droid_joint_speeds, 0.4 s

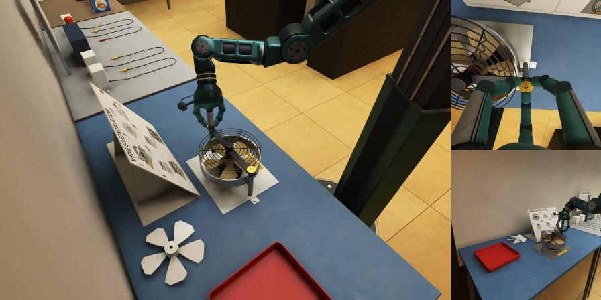R joints 4 39 57 40 -99 88, 582 36 134, 1 -1 -100, 6 -100 1, 19, tips 0 -18 152, 15 9 153, -15 9 152. Torso joints 841. Base. Camera 546 717 717, -1 -69 -72, -100 5 -4

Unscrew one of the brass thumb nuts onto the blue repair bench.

[0.00, 0.02, -0.04, 0.00, -0.02, -0.06, 0.85, 0.000, -0.029, 0.012, 0.043, 0.023, 0.022, -0.040, 0.020, 0.020, 0.000, 0.000, 0.000, 0.000]
